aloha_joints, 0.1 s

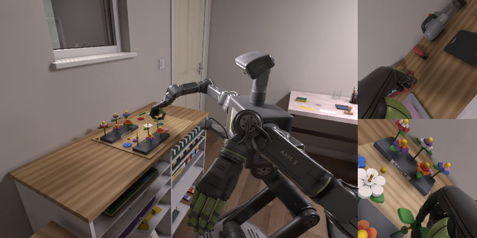R joints 109 78 -102 120 61 -79 68, 456 -375 114, 1 -2 -100, 92 -40 2, 3, tips 17 33 107, 18 59 108, 6 44 68, -10 41 61, -21 40 55. L joints 83 93 -45 124 76 -107 62, 335 455 236, 0 0 -100, -77 -64 0, 96, tips 15 12 123, 21 -106 124, 4 -106 125, -13 -107 122, -28 -104 102. Torso joints 364. Base. Camera 449 826 637, -10 -91 -40, -99 10 1
[1.450, 1.630, -0.787, 2.171, 1.328, -1.866, 1.078, 1.00, 0.015, 0.012, 0.123, 0.021, -0.106, 0.124, 0.004, -0.106, 0.125, -0.013, -0.107, 0.122, -0.028, -0.104, 0.102, 1.903, 1.363, -1.783, 2.103, 1.069, -1.372, 1.182, 0.03, 0.017, 0.033, 0.107, 0.018, 0.059, 0.108, 0.006, 0.044, 0.068, -0.010, 0.041, 0.061, -0.021, 0.040, 0.055, 0.364, 0.000, 0.000, 0.000]

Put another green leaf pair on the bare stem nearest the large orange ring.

[1.450, 1.630, -0.787, 2.171, 1.328, -1.866, 1.078, 1.00, 0.015, 0.012, 0.123, 0.021, -0.106, 0.124, 0.004, -0.106, 0.125, -0.013, -0.107, 0.122, -0.028, -0.104, 0.102, 1.895, 1.363, -1.786, 2.104, 1.060, -1.365, 1.188, 0.00, 0.018, 0.036, 0.106, 0.019, 0.055, 0.106, 0.006, 0.044, 0.067, -0.011, 0.041, 0.060, -0.021, 0.041, 0.054, 0.364, 0.000, 0.000, 0.000]
